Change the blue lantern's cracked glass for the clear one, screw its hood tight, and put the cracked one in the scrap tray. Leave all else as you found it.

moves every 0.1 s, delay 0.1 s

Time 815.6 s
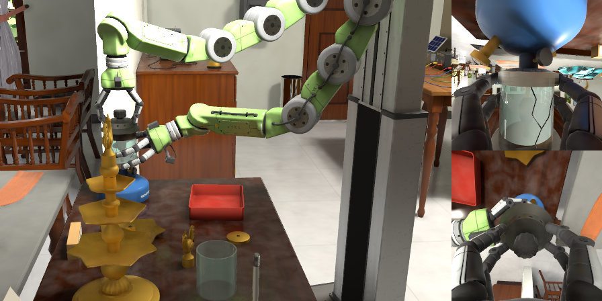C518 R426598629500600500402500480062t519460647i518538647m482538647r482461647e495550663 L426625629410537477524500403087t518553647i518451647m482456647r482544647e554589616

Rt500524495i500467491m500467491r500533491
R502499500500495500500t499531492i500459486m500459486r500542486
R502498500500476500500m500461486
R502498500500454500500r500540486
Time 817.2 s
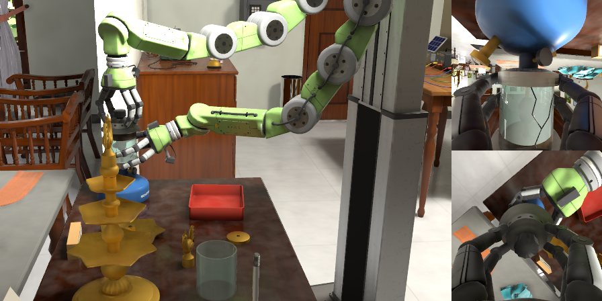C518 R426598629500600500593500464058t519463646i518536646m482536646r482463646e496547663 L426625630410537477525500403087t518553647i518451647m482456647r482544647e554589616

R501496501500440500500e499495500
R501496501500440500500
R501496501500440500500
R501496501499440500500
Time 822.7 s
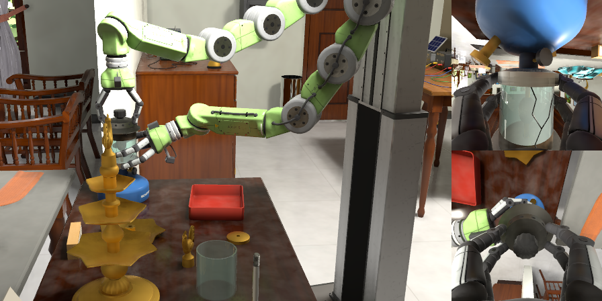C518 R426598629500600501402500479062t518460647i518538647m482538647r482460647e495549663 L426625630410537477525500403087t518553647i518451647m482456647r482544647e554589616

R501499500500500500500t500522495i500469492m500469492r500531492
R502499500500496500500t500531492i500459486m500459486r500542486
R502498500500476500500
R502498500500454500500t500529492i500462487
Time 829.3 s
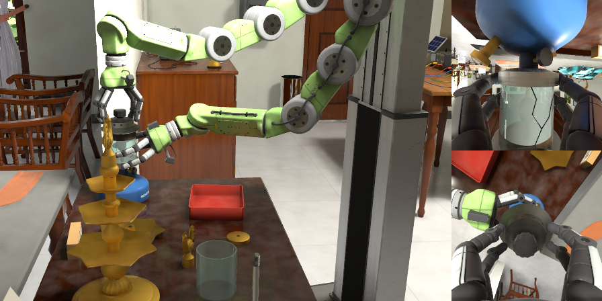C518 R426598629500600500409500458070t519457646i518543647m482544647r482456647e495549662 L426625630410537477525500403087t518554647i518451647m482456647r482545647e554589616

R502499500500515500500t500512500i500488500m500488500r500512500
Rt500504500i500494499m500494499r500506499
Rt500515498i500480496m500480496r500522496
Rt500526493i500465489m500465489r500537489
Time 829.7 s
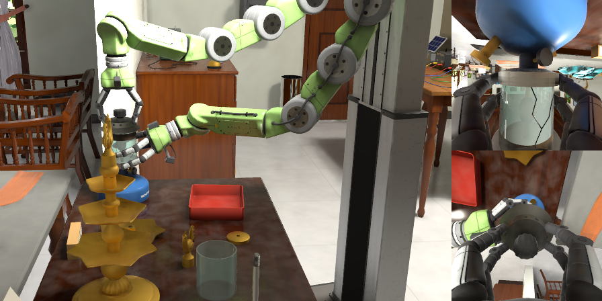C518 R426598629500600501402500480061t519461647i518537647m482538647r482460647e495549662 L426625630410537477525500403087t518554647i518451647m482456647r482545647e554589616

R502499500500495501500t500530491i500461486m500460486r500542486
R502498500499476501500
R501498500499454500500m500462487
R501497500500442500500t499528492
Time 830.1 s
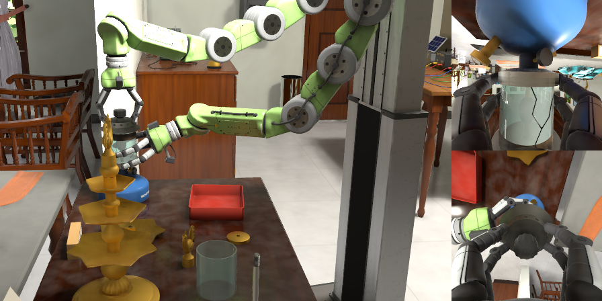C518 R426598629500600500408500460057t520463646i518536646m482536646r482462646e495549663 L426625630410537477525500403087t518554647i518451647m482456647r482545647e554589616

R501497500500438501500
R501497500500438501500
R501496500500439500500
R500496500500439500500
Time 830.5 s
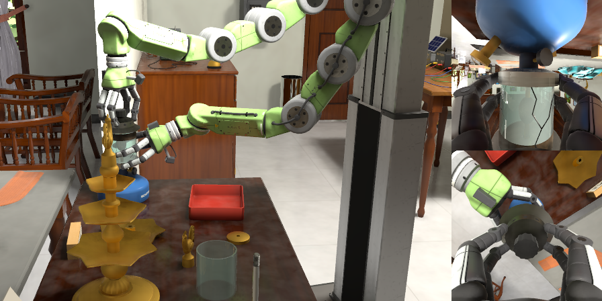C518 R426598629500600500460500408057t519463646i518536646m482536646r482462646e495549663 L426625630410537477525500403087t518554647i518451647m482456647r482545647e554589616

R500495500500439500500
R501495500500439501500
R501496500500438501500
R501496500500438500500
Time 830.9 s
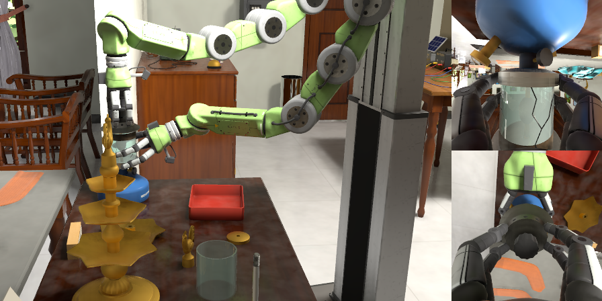C518 R426598629500600500552500414057t519463646i518536646m482536646r482462646e495548663 L426625630410537477525500403087t518554647i518451647m482456647r482545647e554589616

R500495500500438500500
R500495500499439500500
R500496500499439500500e499496500
R501496500500438501500e498496499
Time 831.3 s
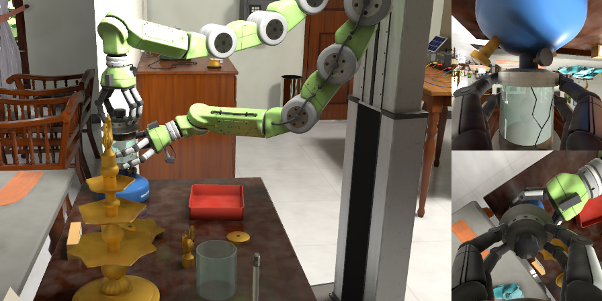C518 R426598629500600500596500473057t519463646i518536646m482537646r482462646e495546663 L426625630410537477525500403087t518554647i518451647m482456647r482545647e554589616

R501495499500438501500e498495499
R500495499500439500500
R501495499500439500500
R501495499500438501500
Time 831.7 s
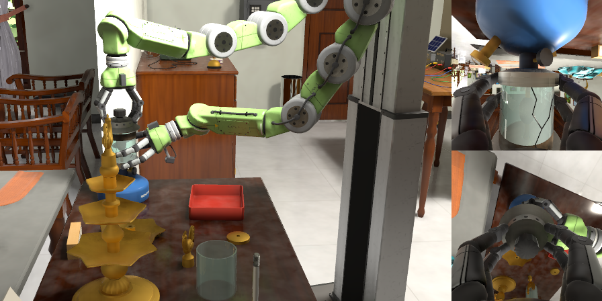C518 R426598629500600500584500555057t519463646i518536646m482537646r482463646e495546663 L426625630410537477525500403087t518554647i518451646m482456647r482545647e554589616

R501495499500439501500
R501495499500439500500 L502499500500500500500
R501495499500439500500
R501495499500438500500
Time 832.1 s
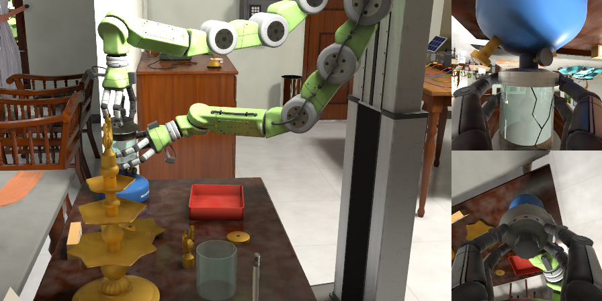C518 R426598629500600500503500600057t519463646i518536646m482537646r482463646e496542663 L426625630410537477525500403087t518554647i518451646m482456647r482545647e554589616

R501495499500442501500
R501496499500462501500 Li501527497m501519498r501479497
R502498500
R502498500500497500500
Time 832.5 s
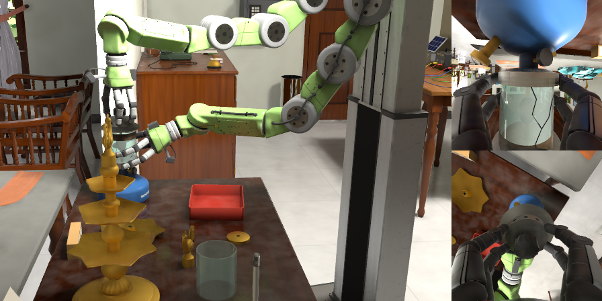C518 R426597629500600500442499581057t519463646i518536646m482537646r482463646e496540663 L426625630410537477525500403087t518554647i518451646m482456647r482545647e554589616

hold
R502496500 Lt500488501i501521499m501515499r501484499
R502486500 Lt500496500i500507500m500505500r500494500
R502475501 Lt500501500i500499500m500499500r500501500
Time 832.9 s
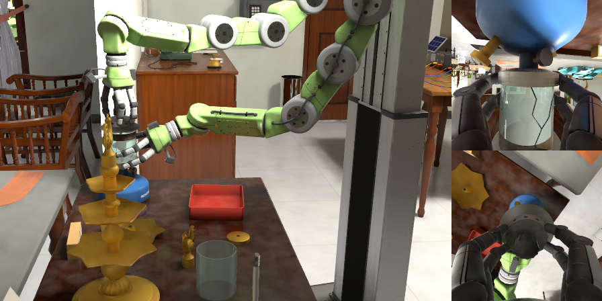C518 R426596629500600500441500581057t519463646i518536646m482537646r482463646e496539663 L426625630410537477525500403087t518554647i518451647m482456647r482545647e554589616

R503468506 Lt500501500i500499500m500499500r500501500
R505468513 Lt500501500i500498500m500498500r500501500
R508476522499503504500 Lt500502500i500498500m500498500r500502500
R510486531498507508500 L501498500500500499500t500504500i500495500m500493500r500507500
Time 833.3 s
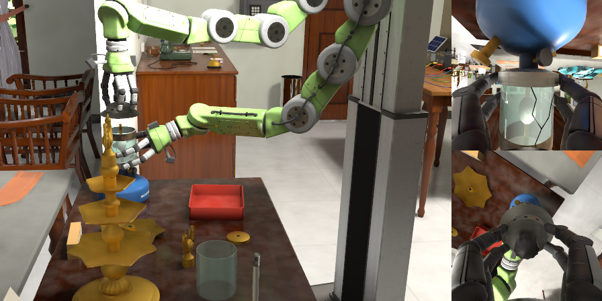C518 R427585632499600500441499581057t519463646i518536646m482537646r482463646e498536666 L426625630410537477525500403092t518556647i518448646m482454647r482547647e554589616

R514496546498510511500 L501496500500500497500t500506500i500491500m500487500r500512500
R517498557498511512500i501461486m501461486r501539486 L501493500501501493500t500502500i500494500
R519500563497511512500i501461486m501461486r501539486 L501491500502502489500m500493499
R519499563496511512500i501461487m501461487r501539487 L501489500502502485500r500502499
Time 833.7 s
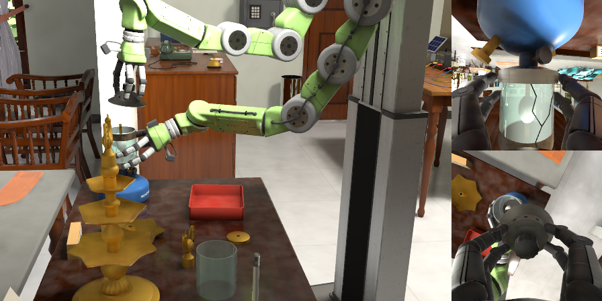C518 R431583648484599497452495587057t519463646i518536646m482537646r482463646e509548676 L426624630412542478524499403104t518561647i518441647m482443647r482557647e554589616

R517500558496511511500 L501487499503503482500
R515500551497509510500 L500486500504504481500
R511501539498507507500 L500486499504504480500
R508501527498505505500 L500486499503504480500
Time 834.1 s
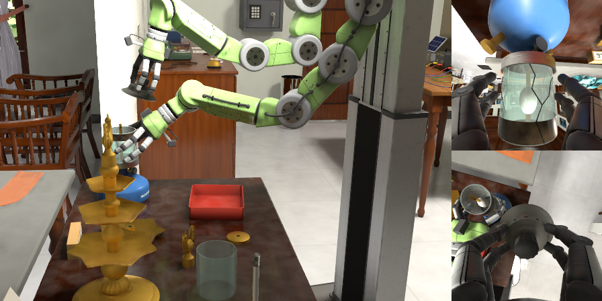C518 R438582673466594494467494594057t519463646i518536646m482537646r482463646e526563690 L427620630425564484519498402103t518559647i518441647m482441647r482559646e546583616

R505499514 L500486499504504480500
L500487499504504480500
Ri501461486m501461486r501539486 L500487499504504482500
Ri501461486m501461486r501539487 L501489499503503485500
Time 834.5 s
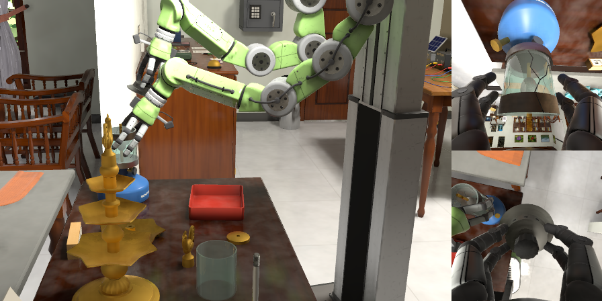C518 R439583679463593494470494595057t519463646i518536646m482537646r482463646e528564692 L427616630442581491514498401103t518559647i518441647m482441647r482559646e537577616

Ri501461487m501461487r501539487 L501491499502502489500
Ri501461487m501461487r501539487 L502493499502502492500
Ri501461487m501461487r501539487
Ri501461487m501461487r501539487
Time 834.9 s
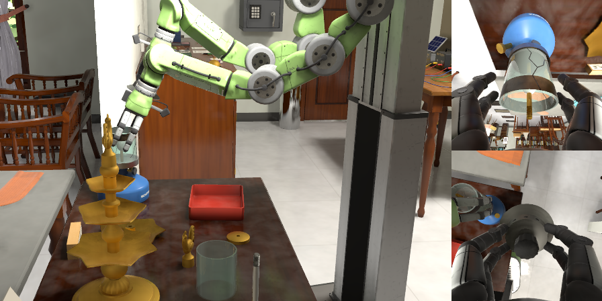C518 R439583679463593494470494595057t519463646i518536646m482537646r482463646e528564692 L427613630457590496509500400103t518559647i518441647m482441647r482559646e529568616

Ri501461487m501461487r501539487 L501499500500500499500
Ri501461487m501461487r501539487
Ri501461487m501461487r501539487
Ri501461487m501461487r501539487
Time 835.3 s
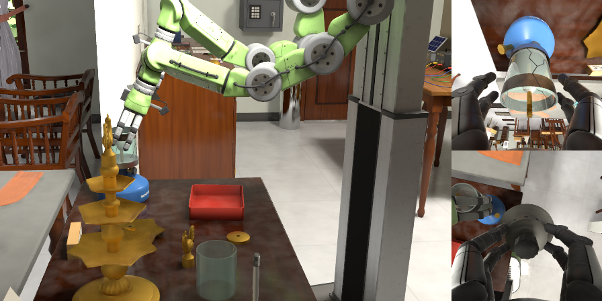C518 R439583679463593494470494595057t519463646i518536646m482537646r482463646e528564692 L427612630458591496509500400103t518559647i518441647m482441647r482559646e528567616

Ri501461487m501461487r501539487
Ri501461487m501461487r501539487
Ri501461487m501461487r501539487
Ri501461487m501461487r501539487
R501499498i501461487m502461487r502539487
Ri502461487m502461487r502539487
Ri502461487m502461487r502539487
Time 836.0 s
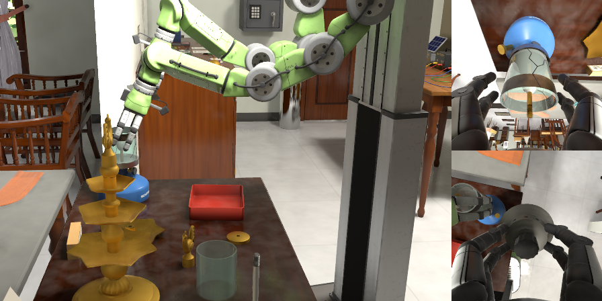C518 R439583678463593494470494595057t519463646i518536646m482537646r482463646e528564692 L427613630458591496509500400103t518559647i518441647m482441647r482559646e528568616

R502498500i502461487m502461487r502539487
Ri502461487m502461487r502539487 Lt500494500i500506500m500506500r500494500
Ri502461487m502461487r502539487 Lt500488500i500511500m500511500r500488500
Ri502461487m502461487r502539487 Lt500488500i500512500m500512500r500487500
Ri502461487m502461487r502539487 Li500512500m500512500r500487500
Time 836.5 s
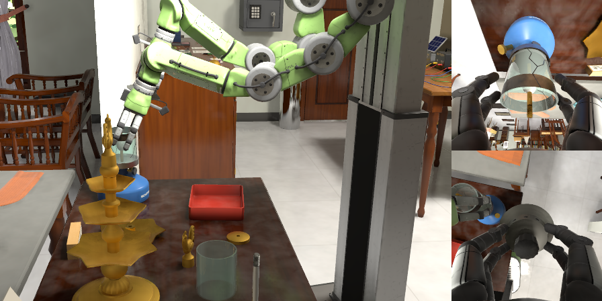C518 R439583679463593494470494595057t519463646i518536646m482537646r482463646e528564692 L427612630458591496509500400087t518551647i518448647m482448646r482551646e528568616

Ri502461487m502461487r502539487 Lt500501500i500512500m500512500r500499500
Ri502461487m502461487r502539487 Lt500509500i500512500m500512500
Ri502461487m502461487r502539487 Lt500503500i500503500m500503500r500494500
Ri502461487m502461487r502539487 Lt500492500i500512499m500512499r500482499
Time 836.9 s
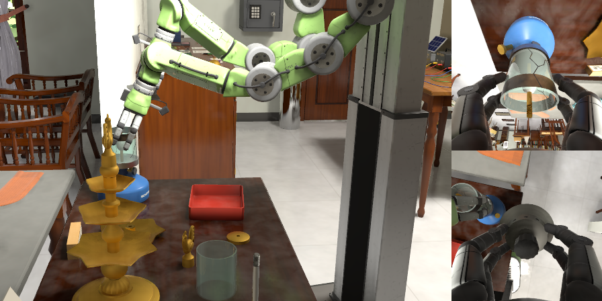C518 R439583678463593494470494595057t519463646i518536646m482537646r482463646e528564692 L427613630458591496509500400078t518553647i518460647m482460647r482550646e528568616

Ri502461487m502461487r502539487 Lt500482499i500520496m500520496r500470497
Ri502461487m502461487r502539487 Lt500482499i500525495m500525495r500468496
Ri502461487m502461487r502539487 Lt500485499
Ri502461487m502461487r502539487 Li500525495m500525495
Ri502461487m502461487r502539487 L502495499
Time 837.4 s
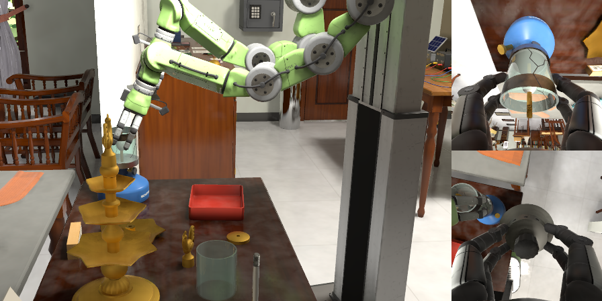C518 R439583678463593494470494595057t519463646i518536646m482537646r482463646e528564692 L427613630458591496509500400072t519548647i518460646m482460646r482547646e528568616

Ri502461487m502461487r502539487 L502488499
Ri502461487m502461487r502539487 L501480499
Ri502461487m502461487r502539487 L501475499
Ri502461487m502461487r502539487 L502466499
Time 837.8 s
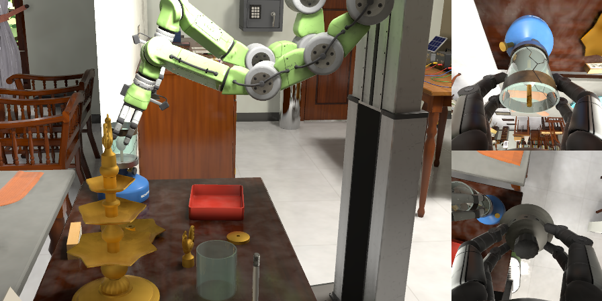C518 R439583679463593494470494595057t519463646i518536646m482537646r482463646e528564692 L427606630458591496509500400073t519548647i518459646m482461646r482546646e528566616

Ri502461487m502461487r502539487 L502457500
Ri502461487m502461487r502539487 L502452500
Ri502461487m502461487r502539487 L501452499
Rt499528492i502461487m502461487r502539487 L501458499
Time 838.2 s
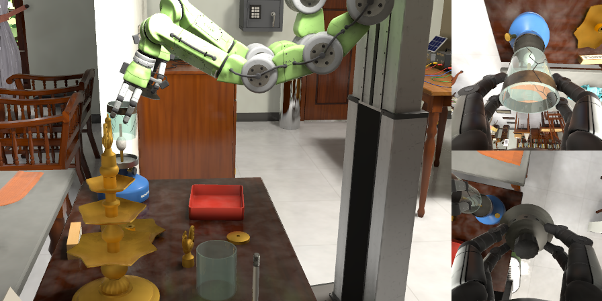C518 R439583679463593494470494595057t519463646i518536646m482537646r482463646e528564692 L428591630458591496509500400073t519548647i518459646m482461646r482546646e525562616

Ri502461487m502461487r502539487 L501467499
Ri502461487m502461487r502539487 L502480499
Ri502461487m502461487r502539487
Ri502461487m502461487r502539487
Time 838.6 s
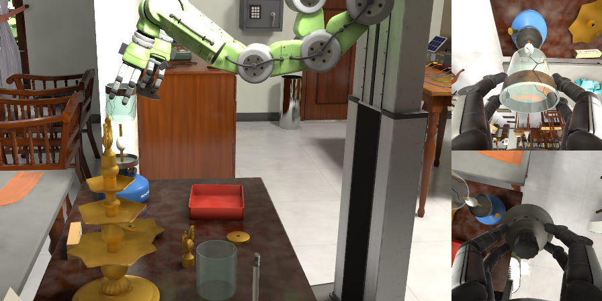C518 R439583679463593494470494595057t519463646i518536646m482537646r482463646e528564692 L427580630458591496509500400073t519548647i518459646m482461646r482546646e522556617

Ri502461487m502461487r502539487 L502499499
Ri502461487m502461487r502539487
Ri502461487m502461487r502539487
Ri502461487m502461487r502539487 L504498499
Ri502461487m502461487r502539487 L512494497500499500500
Ri502461487m502461487r502539487 L523491495500498500500
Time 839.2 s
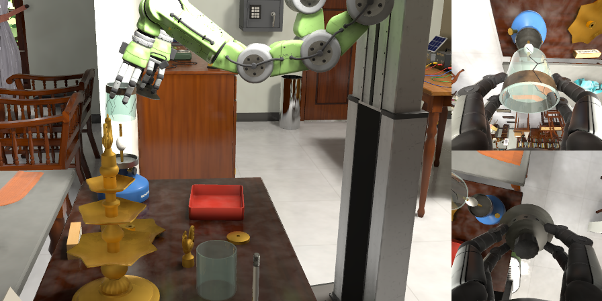C518 R439583679463593494470494595057t519463646i518536646m482537646r482463646e528564692 L428580630458591496509500400073t519548647i518459646m482461646r482546646e522555617

Ri502461487m502461487r502539487 L534489492500497499500
Ri502461487m502461487r502539487 L544492489500497499500
Ri502461487m502461487r502539487 L550501487501497498500
Ri502461487m502461487r502539487 L552514486501497498500
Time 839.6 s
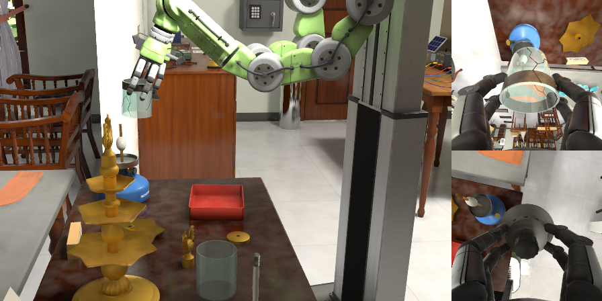C518 R439583679463593494470494595057t519463646i518536646m482537646r482463646e528564692 L442576627458591495513500401073t519548647i518459646m482461646r482546646e529561616

Ri502461487m502461487r502539487e498499500 L550526485500497497500e535533491
Ri502461487m502461487r502539487e499498500 L547535485500497497500i501525495m501523496r501472496e538535490
Ri502461487m502461487r502539487 L543541486500496497500
Ri502461487m502461487r502539487 L542543486500496498500
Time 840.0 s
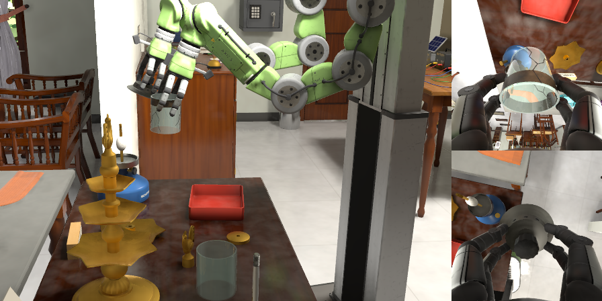C518 R439583678463593494470494595057t519463646i518536646m482537646r482463646e528563692 L464590620461592494518501402073t519548647i518459646m482461646r482546646e549578611

Ri502461487m502461487r502539487 L543542487500497498500
Ri502461487m502461487r502539487 L544539487500497498500
Ri502461487m502461487r502539487 L543533487500497498500
Ri502461487m502461487r502539487 L541528488500497498500
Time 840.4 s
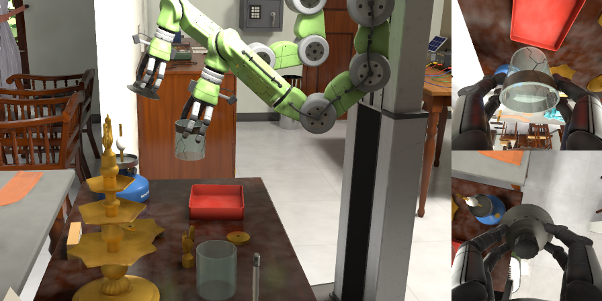C518 R439583678463593494470494595057t519463646i518536646m482537646r482463646e528563692 L479605615463593493522501402073t519548647i518459646m482461646r482546646e564587607

Ri502461487m502461487r502539487 L536525490500497498500
Ri502461487m502461487r502539487 L530526492500497498500
Ri502461487m502461487r502539487 L522533494
Ri502461487m502461487r502539487 L514541496500499499500
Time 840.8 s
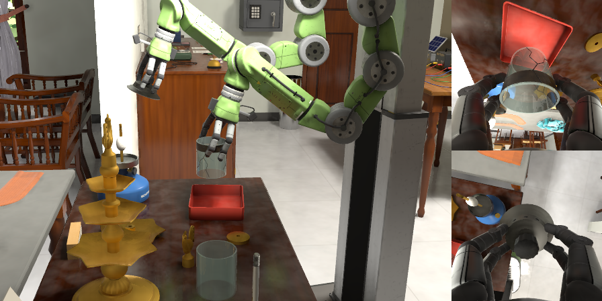C518 R439583678463593494470494595057t519463646i518536646m482537646r482463646e528564692 L492616611465593491525501403073t519548647i518459646m482461646r482546646e580593604

Ri502461487m502461487r502539487 L507542498
Ri502461487m502461487r502539487 L503537500
Ri502461487m502461487r502539487 L502528501
Ri502461487m502461487r502539487 L501520500
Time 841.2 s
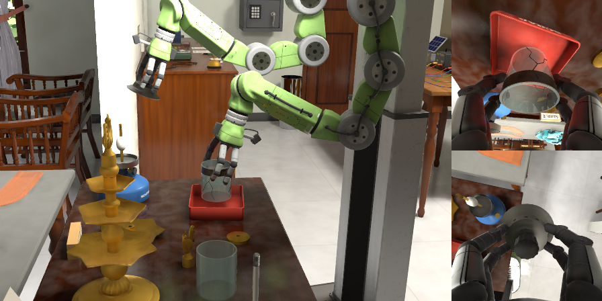C518 R439583678463593494470494595057t519463646i518536646m482537646r482463646e528564692 L495632611466594491526500403073t519548647i518459646m482462646r482546646e588596602

Ri502461487m502461487r502539487 L501515500
Ri502461487m503461487r503539487 L501513500t499485499i501525495m501522496r501472496
Ri502461487m503461487r503539487 L501507500i501525495m501522496r501472496
Ri503461487m503461487r503539487 L501502500i501525495m501522496r501472496
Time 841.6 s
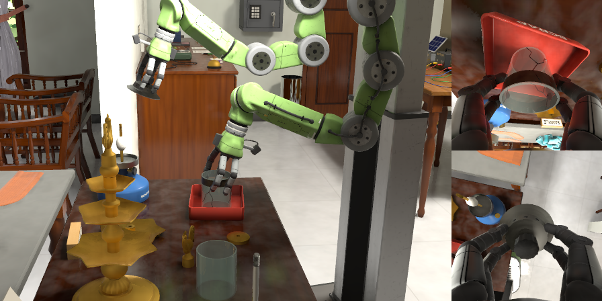C518 R439583678463593494470494595057t519463646i518536646m482537646r482463646e528564692 L495639611466594491526500403073t519548647i518459646m482461646r482546646e590597602

Ri503461487m503461487r503539487 Li501525495m501523496r501472496
Ri503461487m503461487r503539487 Li501525495m501523496r501472496
Ri503461487m503461487r503539487 Lt499489500i501519497m501517498r501479498
Ri503461487m503461487r503539487 Lt500496500i500507500m500506500r500493500
Ri503461487m503461487r503539487 Lt500501500i500499500m500499500r500501500
Ri503461487m503461487r503539487 Lt500501500i500499500m500499500r500501500
Ri503461487m503461487r503539487 Lt500502500i500499500m500499500r500502500
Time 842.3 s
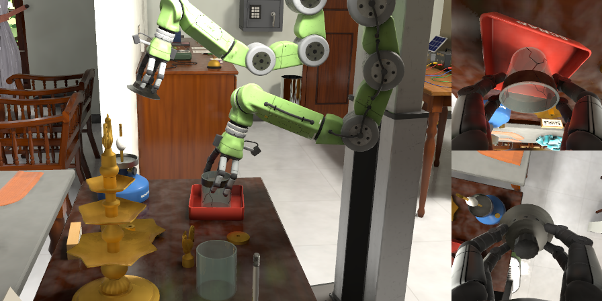C518 R439583678463593494470494595057t519463646i518536646m482537646r482463646e528564692 L495639611466594491526500403076t519550647i518458647m482460647r482547647e590597602

Ri503461487m503461487r503539487 Lt500502500i500498500m500498500r500502500
Ri503461487m503461487r503539487 Lt500506500i500493500m500493500r500505500
Ri503461487m503461487r503539487 Lt500510500i500485500m500483500r500510500
Ri503461487m503461487r503539487 Li500486500m500483500r500510500
Ri503461487m503461487r503539487 Lt500504500m500489500
Ri503461487m503461487r503539487 Lt499500500
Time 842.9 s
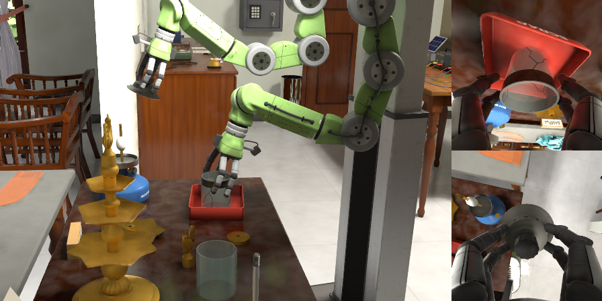C518 R439583678463593494470494595057t519463646i518536646m482537646r482463646e528564692 L495639611466594491526500403099t519559647i518445647m482445647r482556647e590597602

Ri503461487m503461487r503539487
Ri503461487m503461487r503539487
Ri503461487m503461487r503539487
Ri503461487m503461487r503539487 L501498500t500502500i500497500m500497500r500502500
Ri503461487m503461487r503539487 L504489501t500503500r500503500
Ri503461487m503461487r503539487 L508477501i500497500
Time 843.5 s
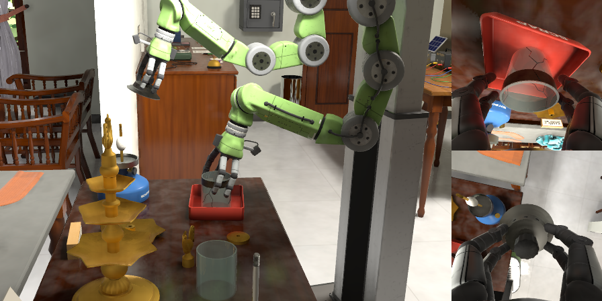C518 R439583678463593494470494595057t519463646i518536646m482537646r482463646e528564692 L495639611466594491526500403104t518560647i518440647m482440647r482560647e590597602

Ri503461487m503461487r503539487 L513463501
Ri503461487m503461487r503539487 L515456498500499500500
Ri503461487m503461487r503539487 L512462486501494499500
Ri503461487m503461487r503539487 L507476470501487498500
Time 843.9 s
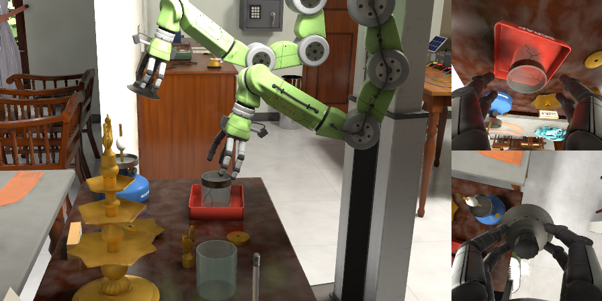C518 R439583678463593494470494595057t519463646i518536646m482537646r482463646e528564692 L500624610465593491527501404108t518562647i518438647m482439647r482562647e591595602

Ri503461487m503461487r503539487 L502490453501480498500
Ri503461487m503461487r503539487 L499498440500476498500
Ri503461487m503461487r503539487 L497501432500474500500
Ri503461487m503461487r503539487 L498501431499474501500
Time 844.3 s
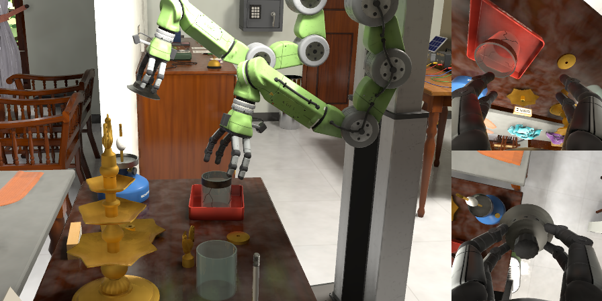C518 R439583678463593494470494595057t519463646i518536646m482537646r482463646e528564692 L500620587472594483556502417108t518562647i518438647m482439647r482562647e587594602

Ri503461487m503461487r503539487 L499499431499474501500
Ri503461487m503461487r503539487 L500497432498475501500
Ri503461487m503461487r503539487 L500495433498476502500
Ri503461487m503461487r503539487 L500494434498477502500
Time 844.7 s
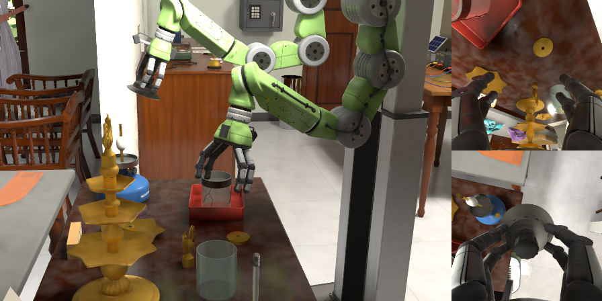C518 R439583678463593494470494595057t519463646i518536646m482537646r482463646e528564692 L499620562477594474579502438108t518562647i518438647m482439647r482562647e582594599

Ri503461487m503461487r503539487 L500494436498478501500
Ri503461487m503461487r503539487 L500496437497478501500
Ri503461487m503461487r503539487 L499500437497477501500
Ri503461487m503461487r503539487 L497505439497477500500
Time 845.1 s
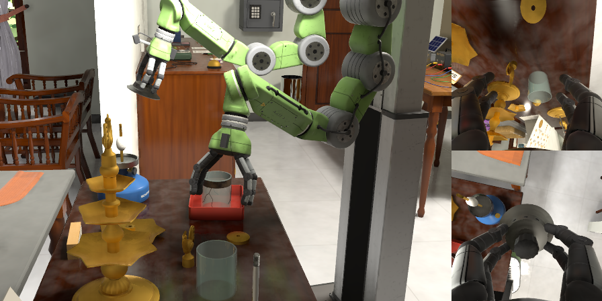C518 R439583678463593494470494595057t519463646i518536646m482537646r482463646e528564692 L499618533486593466595503469108t518562647i518438647m482439647r482562647e569591590

Ri503461487m503461487r503539487 L496510446497478500500
Ri503461487m503461487r503539487 L496514454497480499500
Ri503461487m503461487r503539487 L496514467497484499500
Ri503461487m503461487r503539487 L496512478498488499500
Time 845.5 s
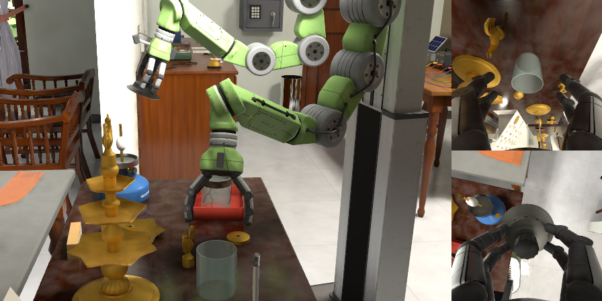C518 R439583678463593494470494595057t519463646i518536646m482537646r482463646e528564692 L497623515497592461600501494108t518562647i518438647m482439647r482562647e561589582

Ri503461487m503461487r503539487 L499508489498493500500
Ri503461487m503461487r503539487 L500503495
Ri503461487m503461487r503539487
Ri503461487m503461487r503539487 L501499500500500500500
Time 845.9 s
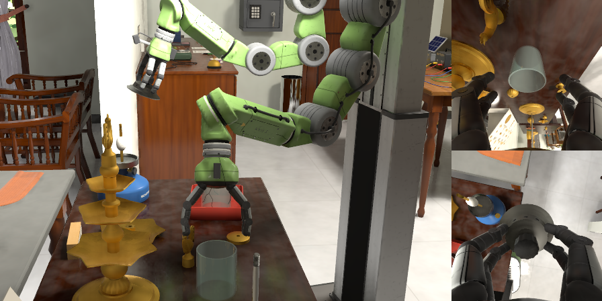C518 R439583678463593494470494595057t519463646i518536646m482537646r482463646e528564692 L496626510501591459600501503108t518562647i518438647m482439647r482562647e558587579

Ri503461487m503461487r503539487
Ri503461487m503461487r503539487
Ri503461487m503461487r503539487
Ri503461487m503461487r503539487 L501499501
Ri503461487m503461487r503539487 L501499502
Ri503461487m503461487r503539487
